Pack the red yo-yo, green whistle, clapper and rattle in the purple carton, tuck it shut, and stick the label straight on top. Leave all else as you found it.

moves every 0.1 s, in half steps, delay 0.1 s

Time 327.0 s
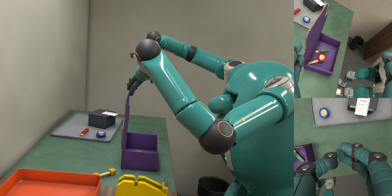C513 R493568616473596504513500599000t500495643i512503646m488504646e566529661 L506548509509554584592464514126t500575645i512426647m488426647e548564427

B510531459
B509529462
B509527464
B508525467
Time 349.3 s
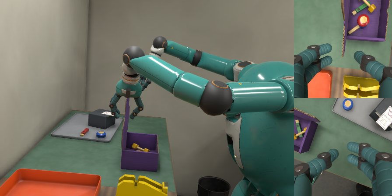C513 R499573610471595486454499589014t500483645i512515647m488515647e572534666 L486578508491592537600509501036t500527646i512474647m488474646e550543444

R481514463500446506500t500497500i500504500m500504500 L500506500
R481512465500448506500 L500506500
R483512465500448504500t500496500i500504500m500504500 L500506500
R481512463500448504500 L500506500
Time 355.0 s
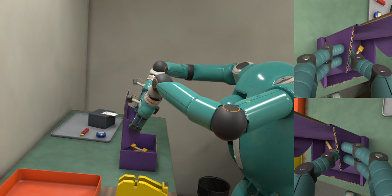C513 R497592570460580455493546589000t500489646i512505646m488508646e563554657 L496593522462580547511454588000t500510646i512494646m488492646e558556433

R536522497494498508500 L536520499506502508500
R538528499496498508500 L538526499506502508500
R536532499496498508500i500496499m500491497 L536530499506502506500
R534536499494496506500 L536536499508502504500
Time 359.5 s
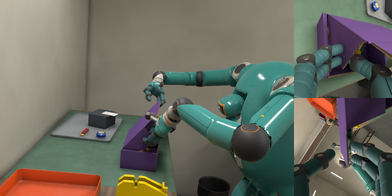C513 R514581571488532406580559510024t500479645i512520646m488520646e581564670 L510605522455571554518448584000t500509645i512493646m488492647e571566424

R499506484t500509497i500492498m500492498
R500502494t500494503i500504502m500504502
Ri500504502m500505503
Rt500498503i500500502m500505502 Lt500479488i500512495m500517492
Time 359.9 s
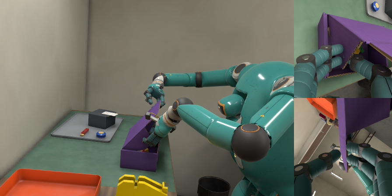C513 R514582567487532406580560509009t500487643i512513645m488514645e580565669 L510605521455571554518448584000t500508645i512493646m488492647e571565424

Rt500503501i500496501 Lt500493497i500504499m500506498
Rt500505500i500495500 Lt500501500i500499500m500499500
Rt500505500i500499500 Lt500502500i500498500m500498500
Rt500505500 Lt500502500i500496500m500497500
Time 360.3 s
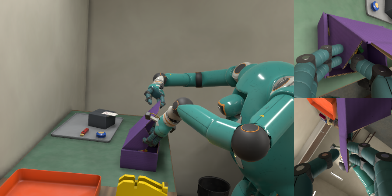C513 R514582567487532406580560509013t500486646i512514647m488518647e580565669 L510605522456571554518448584001t500510645i512493646m488491647e571566424

Rt500505500 Lt500503499i500495500m500496500
Rt500505500 Lt500507499i500491500m500492499
Rt500502499i500497499m500497499 Lt500508499m500491499
Rt500509495i500490496m500491497 Lt500505500m500494500
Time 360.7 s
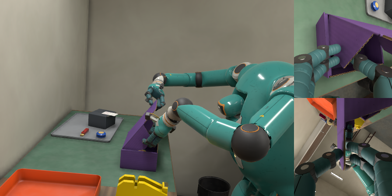C513 R514582567487532406580560509007t500491646i512514647m488518647e580565669 L510605522456571554518448583011t500515645i512487646m488486647e571566424

Rt500518489i500484493m500484494 Lt500501500m500499500
Rt500523485i500480491m500481492
Rt500521487i500480491m500486494 Lm500501500
L502498500t500504500i500496500m500496500
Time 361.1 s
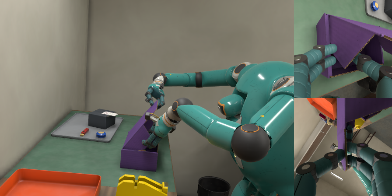C513 R514582567487532406580559509000t500496643i512510645m488510644e580565669 L510605522456571554518448583021t500520645i512482646m488481646e571566424

L514488494
L526478489t500505500i500495500m500495500
L527474481t500504500i500495500m500496500
L519474473500500498500t500505500i500495500m500495500
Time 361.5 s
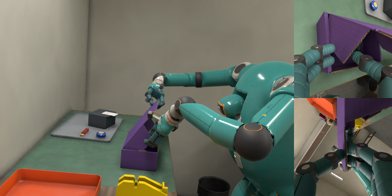C513 R514582567487532406580559509000t500496643i512510645m488510644e580565669 L513603521456571554518448583028t500524645i512478646m488478646e572564422

L501472460498502498500i500495500m500495500
L484468449496502498500t500504500i500495500m500495500
L467468453496502496500t500506500i500494500m500494500
L459472463496502494500
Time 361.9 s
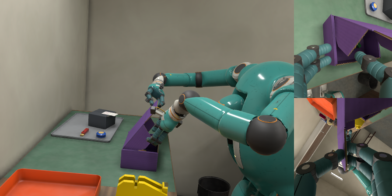C513 R514582567487532406580559509000t500496643i512510645m488510644e580565669 L514596512457572554518449584039t500529645i512473646m488472646e577556417

L449480482494502494500t500508500i500492500m500493500e474482515
L444492502492502494500t500504500i500495500m500496500
L445506520490502494500t500508500i500491500m500491500
L449516532490502494500t500504500i500496500m500496500
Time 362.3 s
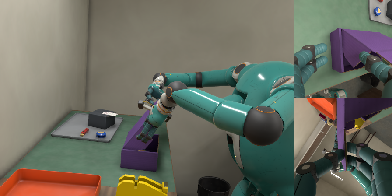C513 R514582567487532406580559509000t500496643i512510645m488510644e580565669 L504592508461577551517451586054t500536645i512465646m488466646e572552419

L453522541490502494500t500509500i500491500m500491500
L457522543490502492500t500504500i500496500m500496500
L463524545488502490500t500510500i500490500m500490500
L464524547486502490500t500503500i500497500m500496500
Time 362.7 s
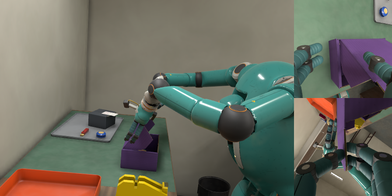C513 R514582567487532406580559509000t500496643i512510645m488510644e580565669 L493597516467582546516457589069t500544645i512458647m488458646e560556431

Rt500520489 L464524551486502490500t500510500i500490500m500490500
L466524551486500490500t500503500i500497500m500497500
L468526551484500489500t500510500i500489500m500490500
L470526549484502489500t500502500i500497500m500497500
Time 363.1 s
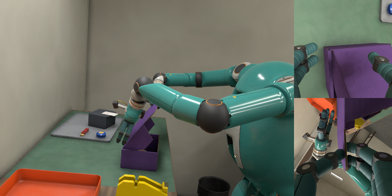C513 R514582567487532406580559509000t500496643i512510646m488510644e580565669 L486602526475589538514464592085t500552645i512450647m488450647e549556448

Ri500480490m500486494 L472528551486502488500t500510500i500490500m500490500
L472530551486502488500t500502500i500499500m500498500
L474532549486502488500t500510500i500491500m500491500
L476536547484500489500t500502500i500498500m500498500
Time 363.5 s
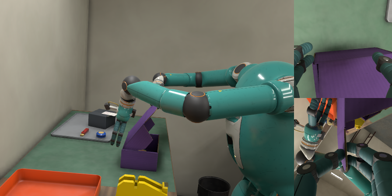C513 R514582567487532406580559509000t500496644i512510646m488510644e580565669 L480608537484594529513473595100t500559645i512442647m488442647e542555468

L481540545486500490500t500510500i500490500m500491500
L487546542488500490500t500503500i500498499m500498499
L495554530488500492500t500509500i500491500m500490500
L501554520490500494500t500508500i500491500m500491500
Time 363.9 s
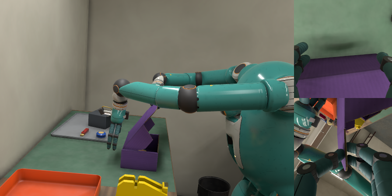C513 R514582567487532406580559509000t500496644i512510646m488510644e580565669 L476617547494598520512481597115t500567646i512435647m488435647e541555493

L508540510i500492500
L514522502498500500500
L518512497
L520504499
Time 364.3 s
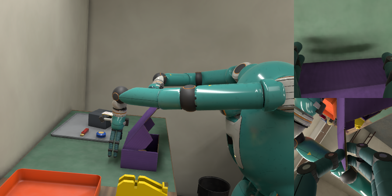C513 R514582567487532406580559509000t500496644i512510646m488510644e580565669 L478626550497599515512485598126t500575645i512426647m488426647e543558502

L514502500
hold
hold
hold
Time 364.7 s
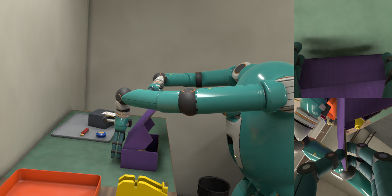C513 R514582567487532406580559509000t500496644i512510646m488510644e580565669 L481627550497599515511485598126t500575645i512426647m488426647e542559497

R506504500505496520500 L504500500500506500500
R512508500509490542500 L506500500500512500500
R514510500508488550500 L504500498
R516512501508488550500
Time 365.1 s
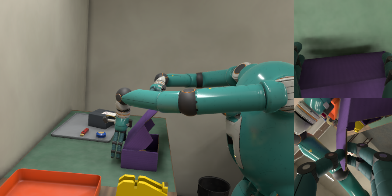C513 R515583567485533407566573515000t500496644i512511646m488509644e582566669 L481627549497599515517485598126t500575645i512426647m488426647e542559496

R516514501508486550500t500519488i500478489
R514516498506484550500
R516522499504482548500
R516526499504480548500i500476487m500490494
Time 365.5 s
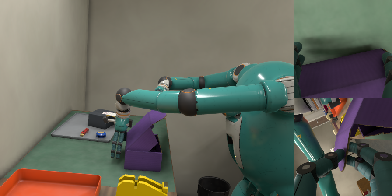C513 R519586567483531406533591524000t500495644i512513646m488507644e586571670 L481627549497599515517485598126t500575646i512426647m488426647e542559496

R516528499504478548500 L500500502500502500500
R516528499504478548500
R514530498511480546500
R510530498517484547500 L502500500
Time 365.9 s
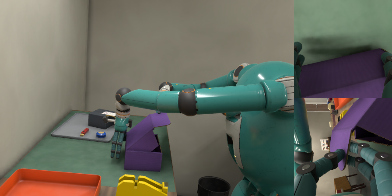C513 R522592567486528405496596529000t500495644i512512646m488507644e590580668 L481627549497599515517485597126t500574646i512426647m488426647e542559496

R508528498523486547500
R508528498527490545500 Lt500502499
R506528500529496543500
R502528500531500543500
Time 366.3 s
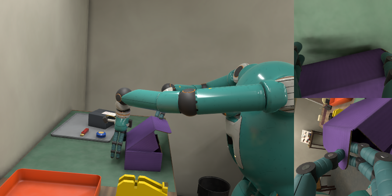C513 R524598567482538409463583542000t500496643i512512646m488509644e591581668 L481627549497599515517485597126t500574646i512426647m488426647e542559496

R500528500531506543500
R500524502529508539500t500514493i500482492m500489495
R502514502519504525500t500505498i500494498m500495498 Lt500503499
Rt500499500i500501500m500499499
